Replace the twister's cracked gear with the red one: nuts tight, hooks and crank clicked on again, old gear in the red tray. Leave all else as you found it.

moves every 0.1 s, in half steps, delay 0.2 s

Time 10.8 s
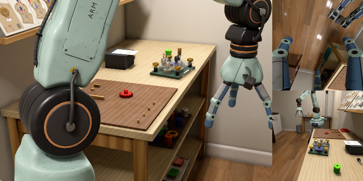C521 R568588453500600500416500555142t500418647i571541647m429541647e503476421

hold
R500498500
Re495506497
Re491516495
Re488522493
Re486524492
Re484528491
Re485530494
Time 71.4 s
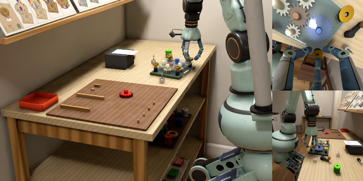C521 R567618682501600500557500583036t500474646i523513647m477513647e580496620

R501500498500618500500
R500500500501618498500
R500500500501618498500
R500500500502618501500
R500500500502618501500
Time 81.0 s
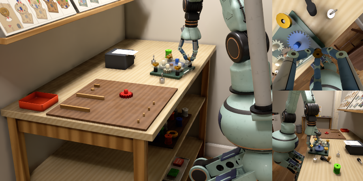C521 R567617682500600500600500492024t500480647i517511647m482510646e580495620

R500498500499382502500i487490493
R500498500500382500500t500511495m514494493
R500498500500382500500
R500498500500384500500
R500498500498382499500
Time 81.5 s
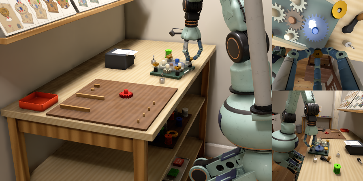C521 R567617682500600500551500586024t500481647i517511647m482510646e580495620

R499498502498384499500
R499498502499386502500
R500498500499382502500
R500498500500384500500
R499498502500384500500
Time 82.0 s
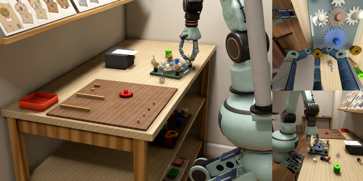C521 R567617682500600500445500583024t500480647i517510646m482509646e580495620

R500498500500382500500
R500500500500386500500
R500500500500384500500
R500498500498384499500
R498498499498384499500
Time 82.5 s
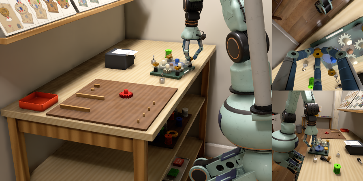C521 R567617682500600500401500487024t500480647i518510647m483510646e581495619

R498500499500382500500
R500500500500390500500
R500500500500432500500
hold
hold
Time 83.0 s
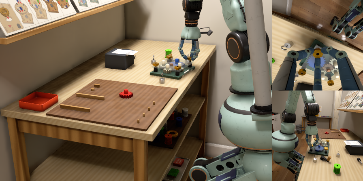C521 R567617682501600500461500408024t500480647i518510647m483510646e580495619

R500500500500500500500
hold
R500496500
R495482497500504500500
R486468497500514500500
R461468493500542500500
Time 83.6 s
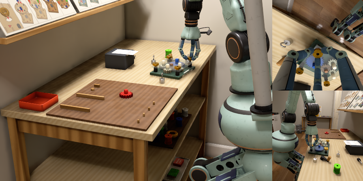C521 R567616682500600500465500406024t500480647i518510647m483510646e580495619

R437472486500572500500
R425480482500586500500
R423488483502592501500
R421496482502594501500
R421500482500596500500
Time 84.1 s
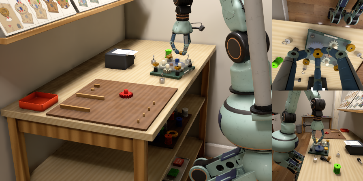C521 R555609679501600500425501433024t500480647i518510647m483510646e579494614

R421504482499596502500
R419506481501596503500
R422510481501596503500m512493494
R422516481499596502500
R421522482499598502500
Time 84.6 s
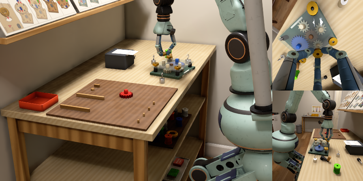C521 R533609674501600500402501518024t500480647i518510647m483510646e572497615

R421528482502600501500
R427538483502600501500
R435548485501596503500
R453556490501574503500
R473556495501548503500
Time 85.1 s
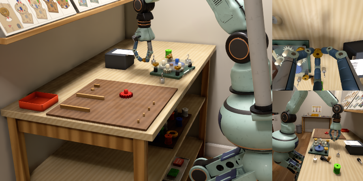C521 R511616669501600500456500590024t500480647i518510647m483510646e561504619

R490544497499524502500
R499528497500506500500
R500514500
hold
hold
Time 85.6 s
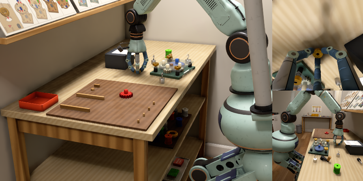C521 R504629668501600500495500600024t500480647i518510647m483510646e553511622

Rt500506498i493496497m506497497
Rt500500501i499500500m501500500
Rt500498500i502501500m498501500
R502500501500498500500t500496500i504502500m497502500
R502484501500500500500t500493499i507503500m494504500
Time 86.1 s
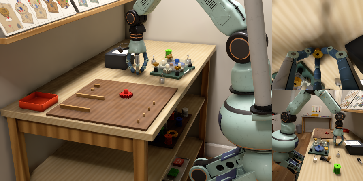C521 R504629668500600500495500600025t500480647i518510647m482510646e553511623

R503464499500508500500t500493499
R514446494500540500500t500496500i503502500m497502501
R528436490500576500500
R545442484500594500500
R557454479500598500500
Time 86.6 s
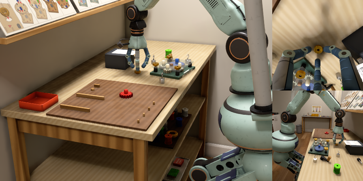C521 R505622667500600500508500600040t500472646i524514647m476514646e556508620

R564464478500598500500
R568472475501598498500
R571480474499602497500
R571486474498602499500
R571492474500600500500
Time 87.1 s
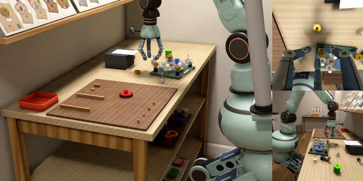C521 R521610661500600500585500553040t500472647i524514647m476514647e570496610

R572496473501600498500
R573500474499600497500
R572504473499596497500
R554512479501568498500
R537516486501536498500
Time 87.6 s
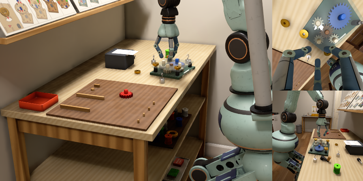C521 R541608654500600500592500460040t500472647i524514647m476514647e581489601

R517510493498514499500
R505502498
hold
R500500500
hold
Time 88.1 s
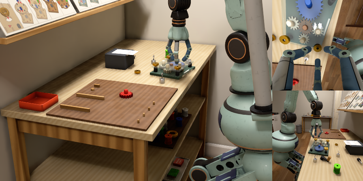C521 R550610650500600499573500431040t500472647i524514647m476514647e584488597

hold
R500502500
hold
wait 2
R499518502
R499536502
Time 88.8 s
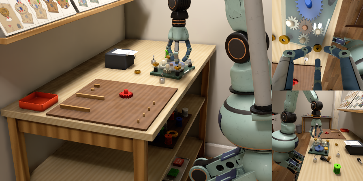C521 R550611650500600499573500432040t500472647i524514647m476514647e584488598

R500538500
R501530498502500501500
R501516498
hold
hold
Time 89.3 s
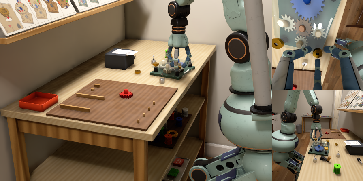C521 R550619650500600500573500432040t500472647i524514647m476514647e580490602

Rt500506500i495497500m505497500
R500500500500498500500
Rt500506500i495497500m505497500
R500500500500498500500t500506500i495497500m505497500
R500500500500496500500t500505500i495497500m505497500
R500500500500496500500t500501500i498498500m501499500
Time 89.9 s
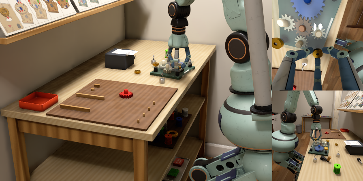C521 R550619650500600500574500432029t500478647i519511647m481511647e580490602

R500502500500488500500t500506497i492495496m508495496
R500502500500472500500t500512494i485491492m516491491
R500500500500436500500t500517492i481488488m521489488
R500500500500400500500t500516492
R500500500500386500500
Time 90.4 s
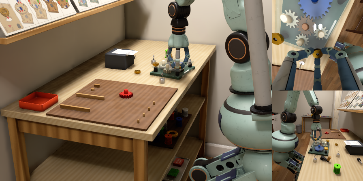C521 R550619650500600500585500447024t500480647i517510647m482510647e580490603

R500500500498382499500t500515493
R500498500498384499500
R500498500500382500500
R500500500500382500500
R500500500500384500500
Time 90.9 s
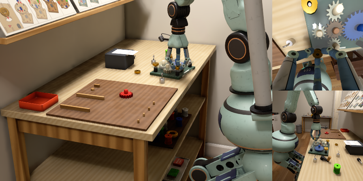C521 R550619650500600500587500550023t500481646i516510646m482510647e580490603

R500498500500382500500
R500498500500382500500
R500500500498384499500
R499500502498384499500
R499498502498380499500
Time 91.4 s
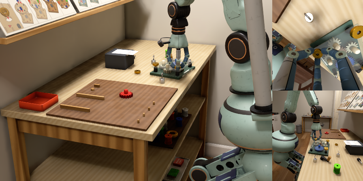C521 R550619650500600501494499600023t500481646i516510646m482510647e580490602

R499498502500384500500
R499500502500384500500
R499498502500382500500
R499498502498382499500
R499500502498382499500
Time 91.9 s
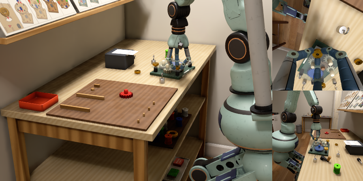C521 R550619650500600500407500538023t500480647i517510646m483509647e580490602

R499500502500384500500
R499498502500384500500
R500498500500382500500
R500500500500384500500
R499498502500384500500
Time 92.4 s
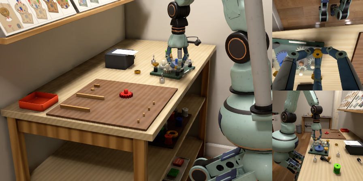C521 R550618650501600500426501433023t500480646i517510646m483510646e580490603

R499498502498392499500
R500500500498434499500
R500500500500478500500
hold
hold
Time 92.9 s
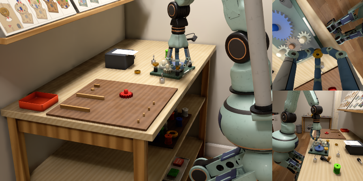C521 R550618650501600500502500400023t500481646i517510646m483510646e580490603

Rt500511495i486491493m515492493
R500498500500504500500t500504499i495497498m505497498
R500498500500514500500t500499500i501501500m499500500
R500500500500530500500t500497500i502502500m497501500
R500500500500566500500t500495500i504503500m496502500
R500500500500600500500t500494499i504503499m495502499
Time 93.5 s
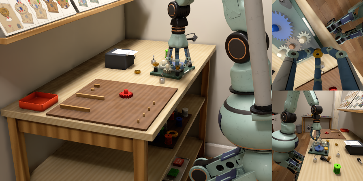C521 R550618650500600500497500400026t500480647i519510647m482511647e580490602

R500500500502614501500t500496500i503502500
R500500500502618501500m498501500
R500500500500616500500
R500500500500616500500
R500500500500618500500
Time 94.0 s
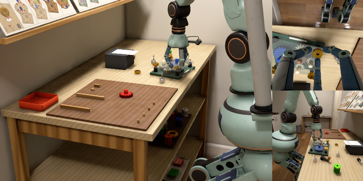C521 R550618650500600501420500439037t500473647i523513647m477513646e580490602

R500500500500618500500
R500500500500616500500
R500500500502616501500
R500500500502618501500
R500500500500616500500
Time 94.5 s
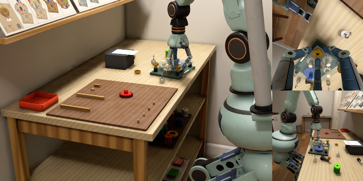C521 R550618650500600500410500544038t500473647i523513647m477513647e580490602

R500500500500616500500
R500500500502618501500
R500500500502616501500
R500500500500618500500
R500500500500618500500
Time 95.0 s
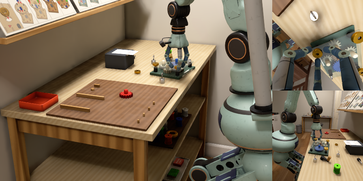C521 R550618650500600500501500600038t500473647i523513647m477513647e580490602

R500500500502618501500
R500500500502616501500
R500500500500618500500
R500500500500614500500
R500500500502616501500
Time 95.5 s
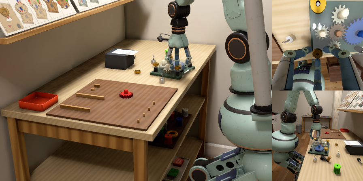C521 R550618650500600500591500542038t500473647i523513647m477513647e580490602

R500500500502618501500
R500500500500608500500
R500500500500566500500
R500500500500522500500
hold
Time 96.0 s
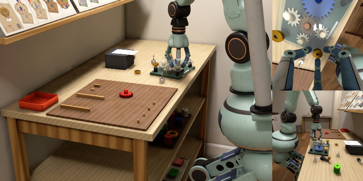C521 R550618650500600500579500439038t500473647i523513647m477513647e580490602

hold
R500500500500498500500t500505500i495497500m505497500
hold
R500500500500496500500t500506500i495497500m505497500
R500500500500494500500t500505500i495497500m505497500
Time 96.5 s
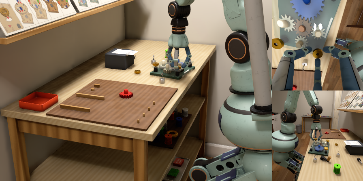C521 R550618650500600500573500432036t500474647i522513647m478513647e580490602

R500500500500488500500t500503500i499499500m501500500
R500500500500472500500t500504498i494497497m506497497
R500500500500436500500t500508496i489493494m511494494
R500500500500402500500t500511494i486491492m515492492
R500500500500388500500
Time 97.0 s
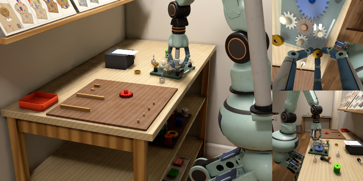C521 R550618650500600500581500441026t500479647i518511647m481511647e580490602

R500498500500384500500
R500498500498382499500t500510496
R500498500498380499500i488491494
R500498500500382500500
R500498500500382500500
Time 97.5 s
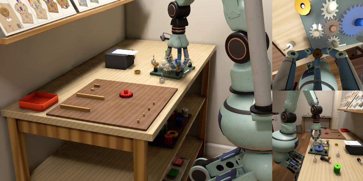C521 R550618650500600500592500539024t500480646i517510646m482509646e580490603

R500498500500382500500
R500498500500384500500
R500498500498380499500m515494493
R500498500498380499500
R500498500500384500500
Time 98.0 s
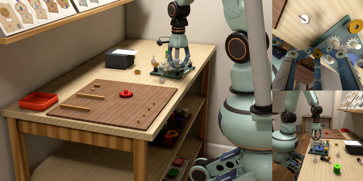C521 R550618650500600501506499600024t500480646i517510646m482509646e580490602

R500498500500382500500
R500498500498382499500
R499500502498384499500
R499498502500384500500
R500498500500384500500
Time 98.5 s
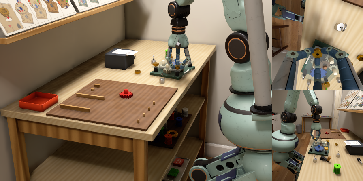C521 R550618650500600500412500548024t500480646i517510646m482510646e580490602

R500500500500384500500
R500498500500384500500
R500498500500384500500
R499500502498382499500
R499498502500382500500
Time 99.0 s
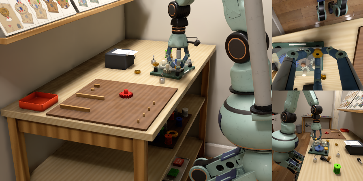C521 R550618650500600500419500442024t500480646i517510647m483510646e580490602

R500498500500392500500
R500500500500432500500
hold
Ri486491493m513493494
R500498500500500500500
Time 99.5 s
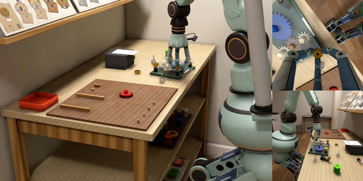C521 R550618650500600500501500400024t500480646i518510647m483510646e580490602

hold
Rt500508497i490494495m510495496
Rt500503499i496498499m504498499
R500500500500504500500t500499500i501500500m499500500
R500500500500514500500t500497500i503501500m498502500
R500500500500530500500t500495500i504502500m496502500
R500500500502566501500t500495500i505503500m495502500
